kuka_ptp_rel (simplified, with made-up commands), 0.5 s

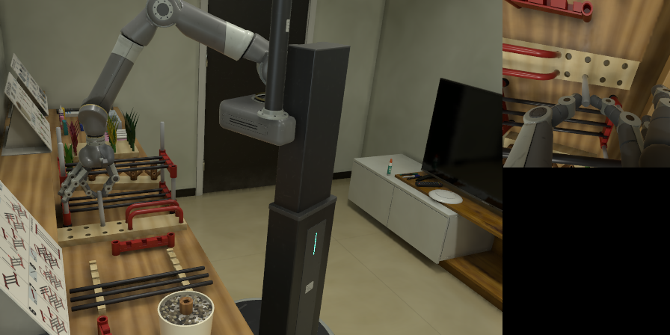R joints -45 60 3 91 -14 33 -28, 453 422 148, 0 0 -100, 34 94 0, 10, tips 0 -18 175, 30 115 165, 0 15 178, -30 115 165. Torso joints 949. Base. Camera -872 1225 846, 59 -72 -36, -75 -65 6

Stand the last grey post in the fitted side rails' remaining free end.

PTP_REL {A1 0.95, A2 -13.72, A3 -0.05, A4 10.26, A5 -1.22, A6 2.92, A7 -1.01}
GRIP(0.0)
SET_index({index_x 0.0, index_y -12.3, index_z 7.6})
SET_ring({ring_x 0.0, ring_y -13.1, ring_z 8.0})
